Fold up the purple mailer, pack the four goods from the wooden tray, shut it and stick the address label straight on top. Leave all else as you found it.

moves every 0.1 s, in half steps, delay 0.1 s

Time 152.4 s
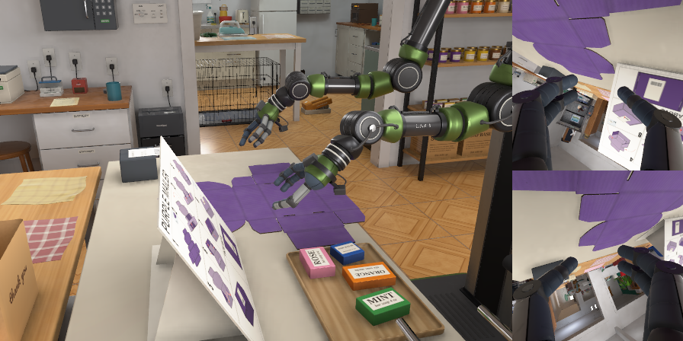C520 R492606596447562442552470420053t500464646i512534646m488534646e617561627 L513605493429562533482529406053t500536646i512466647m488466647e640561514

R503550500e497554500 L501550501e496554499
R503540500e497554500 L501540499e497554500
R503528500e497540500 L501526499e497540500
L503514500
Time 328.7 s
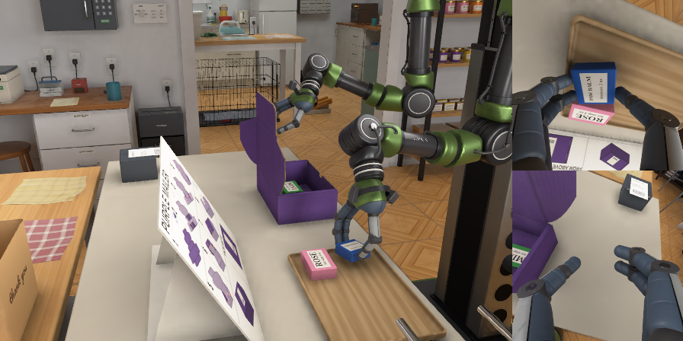C520 R514592602425561475450473582044t500468646i512530647m488530647e629577620 L550619464478597490542500409049t500530644i512461646m488466646e637577511

L501446501t500487497i500509499m500516497
L501474501t500486497m500516497
Lm500516497
hold
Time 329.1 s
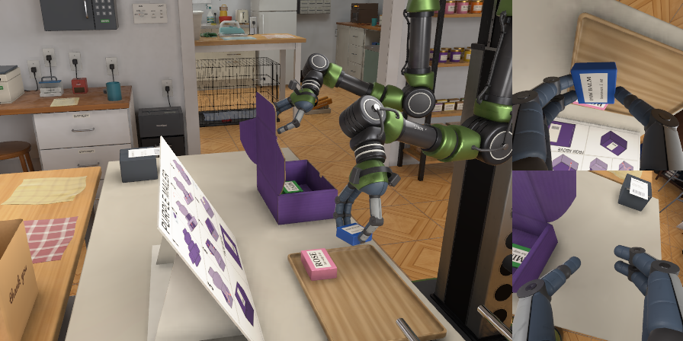C520 R514592602425561475450473582044t500468646i512530647m488530647e629577620 L550611464478597490542500409048t500529645i512463646m488467646e635577511

hold
L493462535501526510500
L484430569501552516500
L477420605503574517500
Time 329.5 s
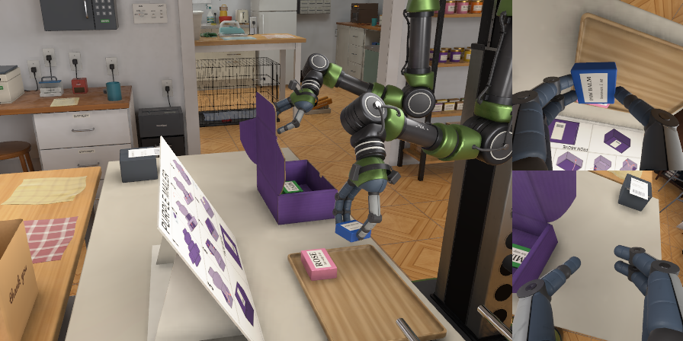C520 R514592602425561475450473582044t500468646i512530647m488530647e629577620 L549608467475597492535501406048t500529645i512463646m488467646e636577511

L475434623503584514500
L472460637501590507500
L467482645499592501500
L458496651497592500500
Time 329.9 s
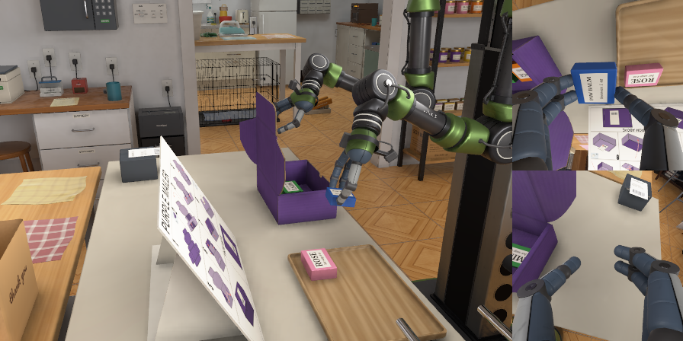C520 R514592602425561475450473582044t500468646i512530647m488530647e629577620 L545598487469595506489503401048t500529645i512463646m488467646e642578513

L454504652496592499500
L450506654494592500500
L450506654494592500500
L448506655494592500500
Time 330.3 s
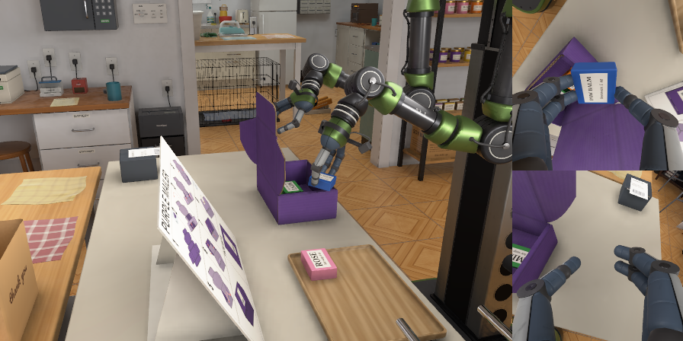C520 R514592602425561475450473582044t500468646i512530647m488530647e629577620 L537599512476596517441500419048t500529645i512463646m488467646e641578514

L447508654494590500500
L447508654496582499500
L447508651496570499500
L452520637497552497500
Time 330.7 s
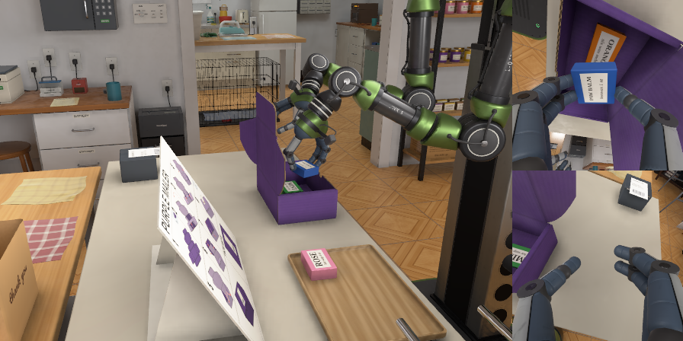C520 R514592602425561475450473582044t500468646i512530647m488530647e629577620 L528600537488597522410498457048t500529645i512463646m488467646e632577516

L463536616500536497500
L477566576500520497500
L487588541501510499500
L496592516
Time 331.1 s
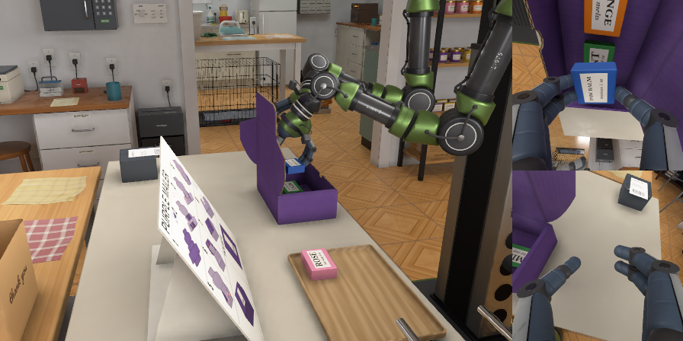C520 R514592602425561475450473582044t500468646i512530647m488530647e629577620 L523607555494597523403500476048t500529645i512463646m488467646e623575521

L500578503
L503552500
L501528499t500489497i500506499m500512498
L501514499t500496500i500502500m500504500
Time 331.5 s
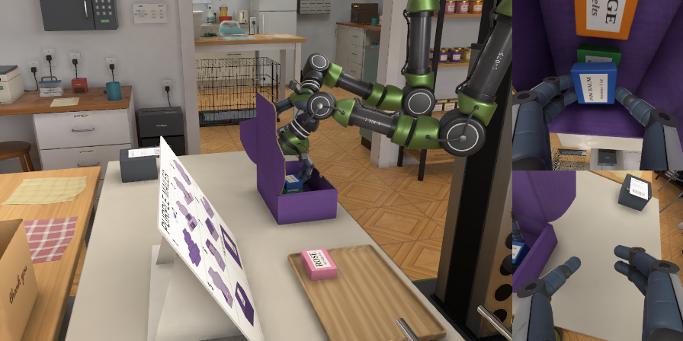C520 R514592602425561475450473582044t500468646i512530647m488530647e629577620 L522619556495597524403500477048t500529645i512463646m488467646e624575521

L503510497t500501500i500499500m500499500
Lt500502500i500498500m500498500
Lt500503500i500497500m500497500
Lt500504500i500496500m500496500
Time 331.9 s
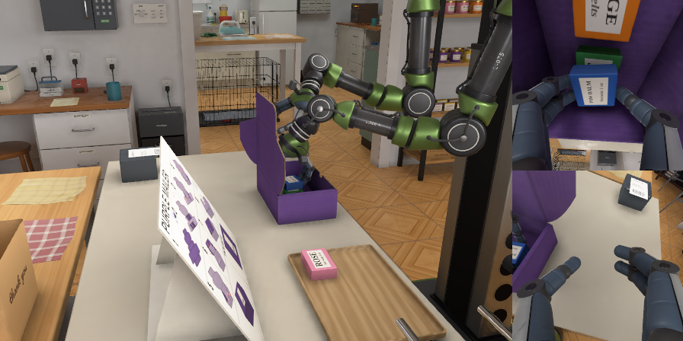C520 R514592602425561475450473582044t500468646i512530647m488530647e629577620 L522621556494597524403500477052t500532645i512462646m488465646e624575521

Lm500497500
L503498500t500505500i500499500m500499500
Lt500504500i500503500
L501474501t500504500
L501432501
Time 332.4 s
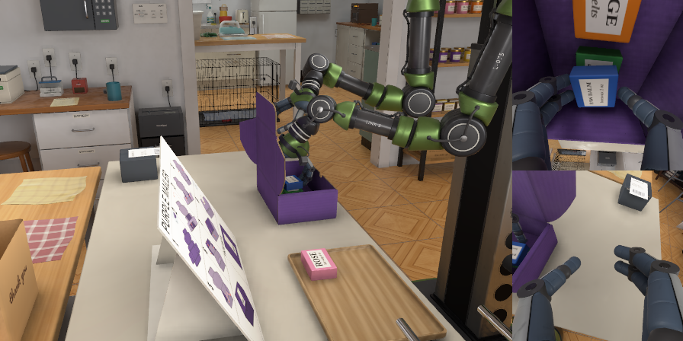C520 R514592602425561475450473582044t500468646i512530647m488530647e629577620 L522621556494597524403500476059t500537645i512459646m488462646e624575520

L504398493500498500500i500501500m500499500
L510386479500492500500
L520404446500478500500t500504500i500497500m500497500
L533436408499462499500m500497500
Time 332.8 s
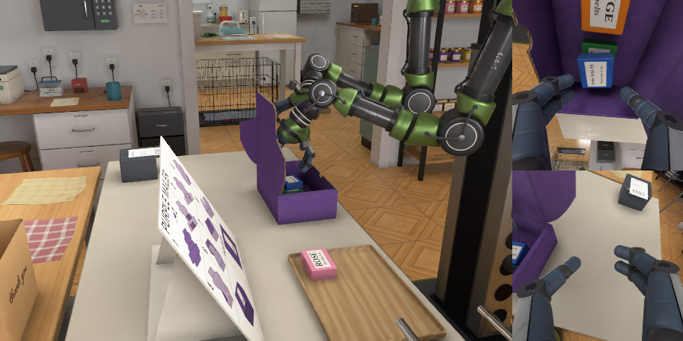C520 R514592602425561474450473582044t500468646i512530647m488530647e629577620 L523608555494597524403500475060t500539645i512461646m488462646e623575521

L546466376500448497500t500505500i500495500m500495500
L553484357500440497500
L556490349499436499500t500505500i500495500m500494500
L556494346499434499500m500496500
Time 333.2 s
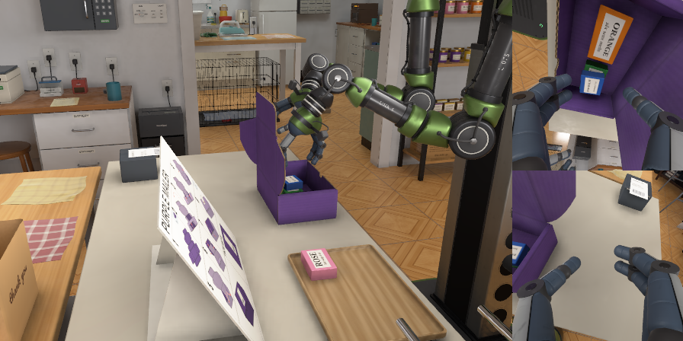C520 R514592602425561474450473582044t500468646i512530647m488530647e629577620 L528600538489597522412501452069t500543645i512457646m488458647e629576517

L558494345497434497500t500506500i500495500m500495500
L556494346497434497500m500496500
L549494348497432497500t500505500i500494500m500495500
L536496349497432497500i500496500m500496500
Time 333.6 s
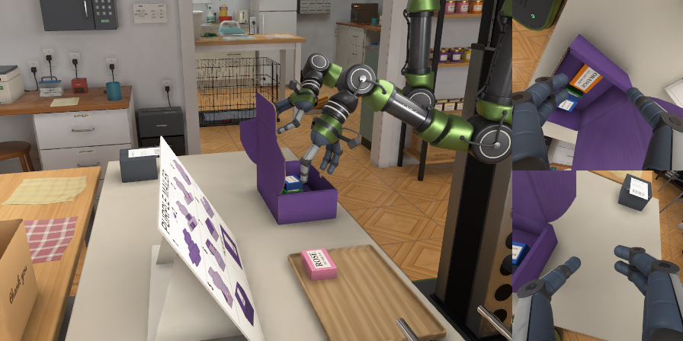C520 R514592602425561474450473582044t500468646i512530647m488530647e629577620 L537598512483597516436501423079t500549645i512453646m488453647e638577514

L509496353497432494500t500505500i500494500m500495500
L474498357496432493500i500496500m500496500
L450506361496432490500t500506500i500495500m500494500
L443518365494434483500m500496500
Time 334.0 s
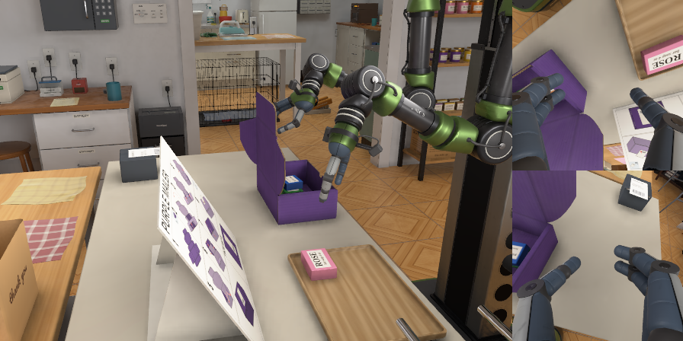C520 R514591602425561475450473582044t500468646i512530647m488530647e629577620 L540598488480598508469502405090t500554645i512447646m488448647e634577512

L453540367496436476500t500505500i500495500m500495500
L474562368496438467500
L492562392497450469500m500497500
L500542432499468479500
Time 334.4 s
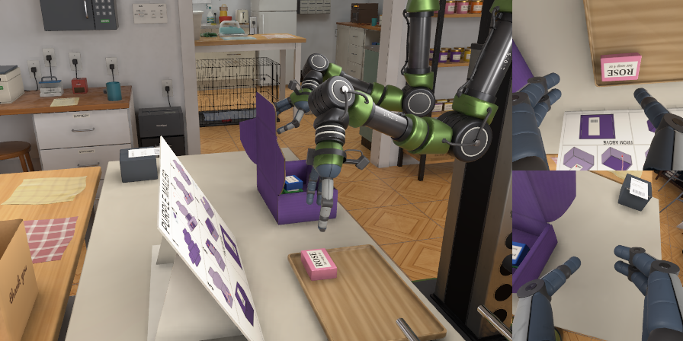C520 R514592602425561475450473582044t500468646i512530647m488530647e629577620 L532604466491600501506502400100t500559645i512442647m488442647e615573506

L503520469
hold
hold
hold
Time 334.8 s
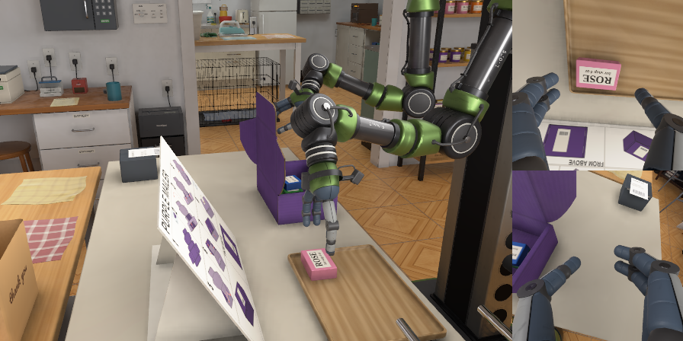C520 R514592602425561475450473582044t500468646i512530647m488530647e629577620 L532609457500600500520500402101t500560645i512442646m488441647e609570502

L499524499t500497500i500503500m500504500
L497548497500502500500t500495501m500502500
L499564499500504500500i500503500m500502500
L499566499i500502500m500501500
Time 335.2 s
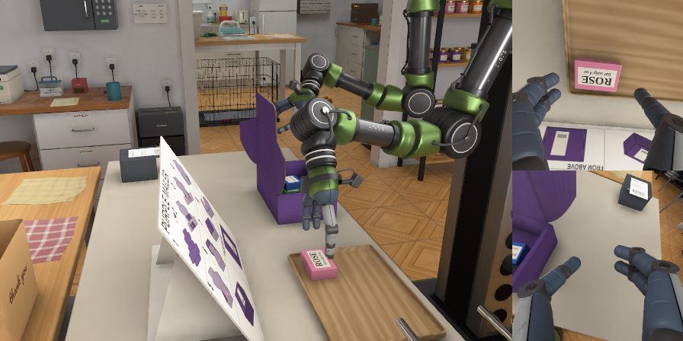C520 R514592602425561475450473582044t500468646i512530647m488530647e629577620 L531612457500600500520500402098t500558645i512443646m488443647e609570502

L500558500t500492501i500507501m500507501
L501548499t500500499i500501500m500501500
L503532497t500494500i500506501m500505501
L503516494t500502499i500500499m500500499
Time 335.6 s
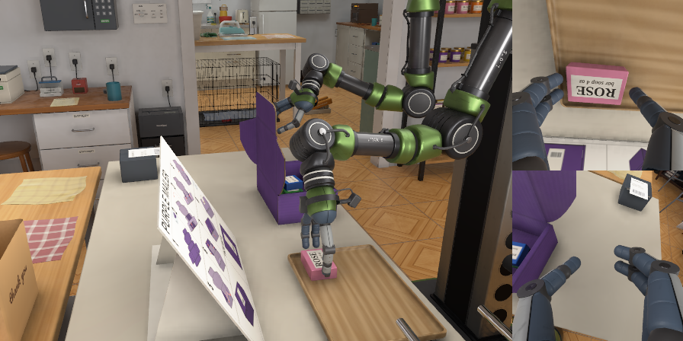C520 R514592602425561475450473582044t500468646i512530647m488530647e629577620 L531623457500600500518500402087t500551646i512448647m488447647e610570502

Lt500502500
Li500499500
Li500499500
Lt500491500i500509500m500508500
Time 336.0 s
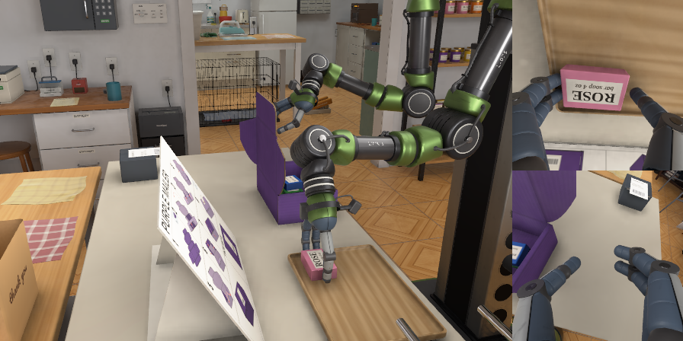C520 R514592602425561475450473582044t500468646i512530647m488530647e629577620 L531625456500600500518500402090t500554646i512447646m488447646e610570502

Lt500499500i500502500m500502500
Lt500494500i500505500m500505500
Lt500488499i500511500m500511500
Lt500482499i500514500m500514500
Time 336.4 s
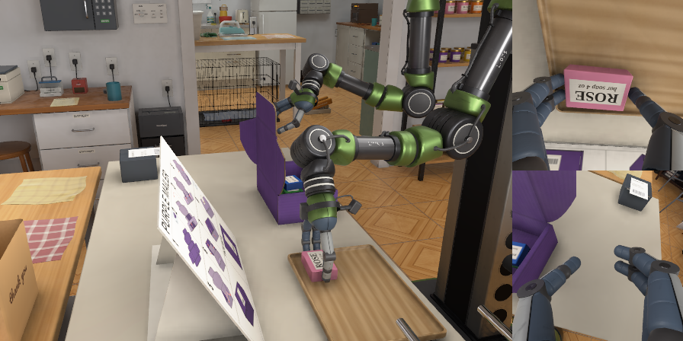C520 R514592602425561475450473582044t500468646i512530647m488530647e629577620 L531625456500600500518500402081t500549646i512451646m488451646e610570502

hold
L500496500t500483498i500515499m500515499
L500492500
L501480501
L501462501
